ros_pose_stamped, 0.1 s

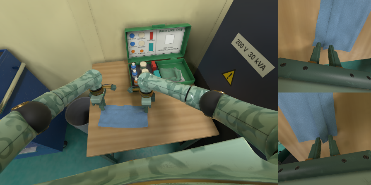R 417 -120 31, -21 0 -98, 95 -23 -21, 21. L 480 123 32, -21 0 -98, -95 23 20, 21. Base. Head -11 56. Camera 105 -14 687, 55 -11 -83, -20 -98 0
right_pose: {position: {x: 0.4169, y: -0.1196, z: 0.0311}, orientation: {x: -0.780, y: -0.617, z: 0.084, w: 0.065}}
right_gripper: {position: 0.0210}
left_pose: {position: {x: 0.4798, y: 0.1228, z: 0.0321}, orientation: {x: 0.616, y: -0.781, z: -0.065, w: 0.083}}
left_gripper: {position: 0.0210}
base: {forward: 0.0000, left: 0.0000, turn_left: 0.000}
head: {pan: -0.199, tilt: 0.980}

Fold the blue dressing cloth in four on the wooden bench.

right_pose: {position: {x: 0.4208, y: -0.1203, z: 0.0305}, orientation: {x: -0.780, y: -0.617, z: 0.084, w: 0.065}}
right_gripper: {position: 0.0260}
left_pose: {position: {x: 0.4831, y: 0.1216, z: 0.0322}, orientation: {x: 0.616, y: -0.780, z: -0.065, w: 0.083}}
left_gripper: {position: 0.0260}
base: {forward: -0.0001, left: 0.0001, turn_left: 0.000}
head: {pan: -0.198, tilt: 0.980}
